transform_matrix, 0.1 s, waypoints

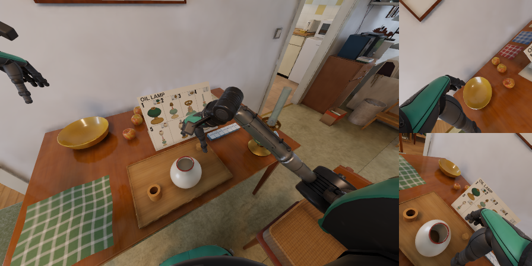R 438 -98 260, 0 -1 -100, 88 47 0, 92, tips 15 -7 124, 21 101 126, 4 100 126, -13 101 122, -28 100 104. L 655 381 400, 0 0 -100, -100 -9 0, 96, tips 15 12 123, 21 -106 124, 4 -106 125, -13 -107 122, -28 -104 102. Base. Head -15 41. Camera 106 -22 628, 69 -20 -70, -26 -97 1
right matrix: -0.467 0.884 0.002 0.438 0.884 0.467 -0.007 -0.098 -0.007 -0.002 -1.000 0.260; gripper: 0.092; thumb: 0.015 -0.007 0.124; index: 0.021 0.101 0.126; middle: 0.004 0.100 0.126; ring: -0.013 0.101 0.122; little: -0.028 0.100 0.104
left matrix: 0.086 -0.996 -0.002 0.655 -0.996 -0.086 -0.003 0.381 0.003 0.002 -1.000 0.400; gripper: 0.096; thumb: 0.015 0.012 0.123; index: 0.021 -0.106 0.124; middle: 0.004 -0.106 0.125; ring: -0.013 -0.107 0.122; little: -0.028 -0.104 0.102
base: 0.000 0.000 0.000
head: -0.263 0.715

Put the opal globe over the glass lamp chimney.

right matrix: -0.577 0.817 0.004 0.430 0.817 0.577 0.001 -0.058 -0.001 0.004 -1.000 0.199; little: -0.027 0.100 0.105
left matrix: 0.085 -0.996 -0.002 0.655 -0.996 -0.085 -0.003 0.381 0.003 0.002 -1.000 0.400
head: -0.267 0.712
